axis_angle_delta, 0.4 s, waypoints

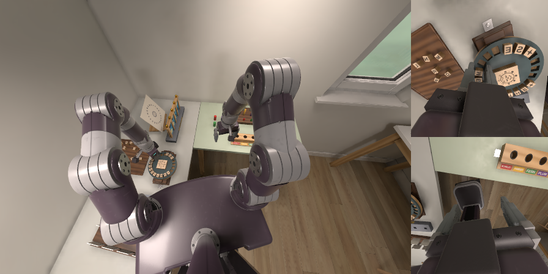R 357 -208 1008, 0 0 -100, 0 -100 0, 94. L 395 203 880, 0 0 -100, -81 -59 0, 25. Base. Camera 8 -16 1649, 50 -12 -86, -23 -97 0

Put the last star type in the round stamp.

right position: 0.0 0.0 0.0
left position: 0.0 0.1 0.3; rotation: 0.01 0.10 1.00 0.2; gripper: 3.1
base: 0.0 0.0 0.0
